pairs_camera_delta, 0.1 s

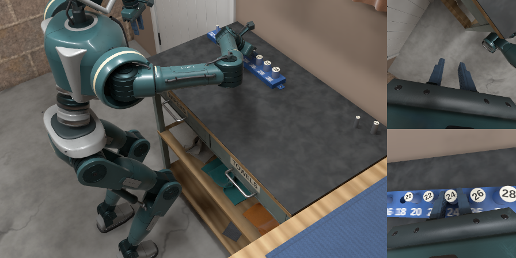R 233 -303 1752, 56 14 82, 67 50 -54, 23. L -235 -428 1887, 14 66 74, -44 71 -55, 30. Base. Camera 1884, -6 -70 -71

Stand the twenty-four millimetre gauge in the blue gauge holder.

R: position x=+0 y=+0 z=+0 grip=+15 | L: position x=+0 y=+0 z=+0 | base forward=+0 left=+0 turn_left=+0.0
